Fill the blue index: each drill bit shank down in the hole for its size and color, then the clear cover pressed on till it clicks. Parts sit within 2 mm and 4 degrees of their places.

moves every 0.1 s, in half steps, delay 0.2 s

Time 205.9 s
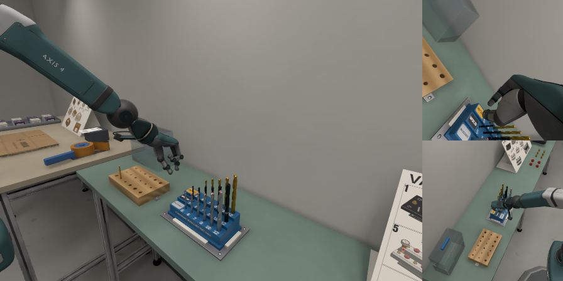C519 R469576400526596490559493580003t515534624i516561626m506543574e386472340

R393508560501472502500
R393508560501472502500
R393508560501472502500
R393510560501470502500
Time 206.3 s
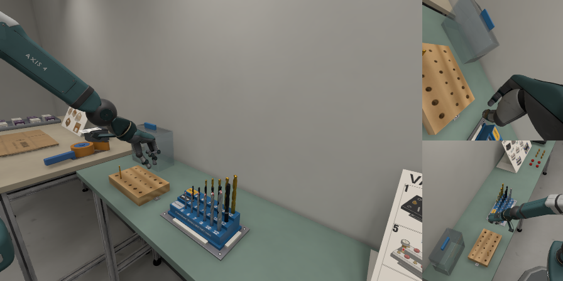C519 R448577412527596495543493590003t515534624i516561626m506543574e379470339

R393512560501470502500
R395518560501470502500
R399524554501472502500
R419534544501478502500
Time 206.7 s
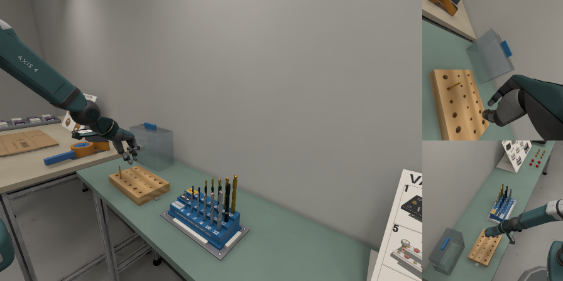C519 R427579423527596500524493597003t515534624i516561626m506543574e375470339

R441542532502484501500
R466548518
R484550509
R493540504
